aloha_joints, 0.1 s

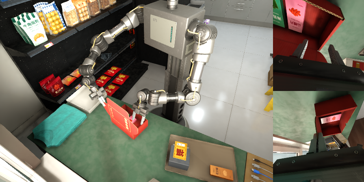R joints 68 20 -95 52 -50 26 28, 605 -119 185, -5 63 -78, -100 -9 0, 2. L joints 19 14 -42 94 -34 -83 89, 497 124 119, 40 8 -91, -22 97 -2, 62. Torso joints 928. Base. Camera 930 678 1073, -45 -57 -69, -74 67 -6
[0.328, 0.245, -0.738, 1.648, -0.588, -1.450, 1.556, 0.57, 1.183, 0.358, -1.651, 0.900, -0.867, 0.462, 0.488, 0.02, 0.928, 0.000, 0.000, 0.000]

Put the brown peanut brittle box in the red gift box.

[0.220, 0.288, -0.572, 1.734, -0.562, -1.506, 1.566, 0.57, 1.182, 0.357, -1.651, 0.898, -0.866, 0.463, 0.488, 0.00, 0.928, 0.000, 0.000, 0.000]
